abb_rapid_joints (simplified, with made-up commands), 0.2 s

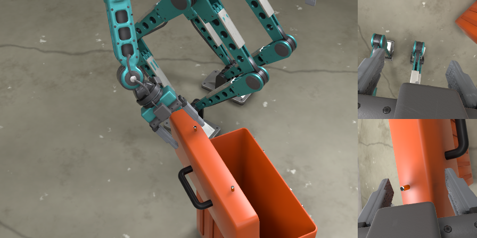R joints -7 98 -59 76 38 35 103, 318 -617 618, 68 16 -72, -43 -70 -57, 79. L joints 80 2 -82 87 80 -97 83, 404 -72 763, 0 0 -100, 0 -100 0, 94. Torso joints 21. Camera 895 -1432 1725, -41 55 -73, 82 57 -3
T_ROB_R: MoveAbsJ [-7.5,97.8,-59.1,76.4,38.1,34.8,102.8], v10, fine, tool0;
T_ROB_R: g_MoveTo 79.2;
T_ROB_L: MoveAbsJ [80.1,2.0,-82.0,86.7,79.6,-96.9,83.4], v10, fine, tool0;
T_ROB_L: g_MoveTo 94.0;
Set_torso [21.4];

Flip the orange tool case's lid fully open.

T_ROB_R: MoveAbsJ [-6.9,103.3,-64.8,79.7,44.6,39.0,99.0], v200, fine, tool0;
T_ROB_R: g_MoveTo 94.0;
